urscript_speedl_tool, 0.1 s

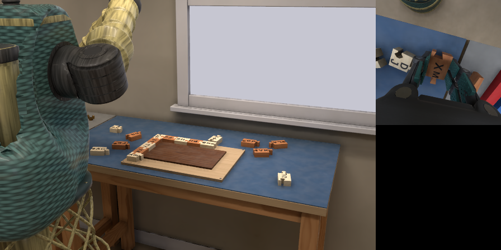R -550 637 1646, 0 100 0, -90 0 44, 43. Base. Camera 678, 0 33 95, 100 1 0

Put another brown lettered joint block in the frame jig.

speedl(in_tool([-0.026, -0.073, -0.128, 0.00, 0.00, -0.18]), a=5)
rq_move(179)
set_base([0.000, 0.000, 0.00])
